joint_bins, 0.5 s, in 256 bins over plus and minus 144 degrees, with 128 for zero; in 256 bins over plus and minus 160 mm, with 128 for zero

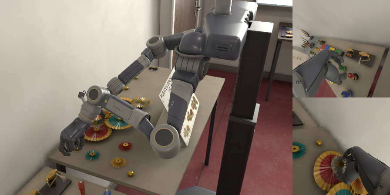R joints -13 69 -104 46 48 -43 65, 568 146 872, 0 0 -100, 94 35 0, 9, tips 18 29 107, 19 63 108, 6 45 63, -10 43 56, -22 42 51. L joints 85 58 -84 101 25 -86 66, 443 481 1003, 0 0 -100, -54 -84 -1, 34, tips 15 -22 125, 24 -71 125, 7 -71 125, -10 -40 66, -21 -39 60. Torso joints 684. Base. Camera -151 1166 1735, 34 -79 -50, -92 -40 0

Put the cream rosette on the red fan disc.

127 127 128 127 127 129 129 0 128 128 128 128 128 128 128 128 128 128 128 128 128 128 128 128 128 128 128 128 128 128 90 128 128 128 128 128 128 128 128 128 128 128 128 128 128 128 128 128 128 128
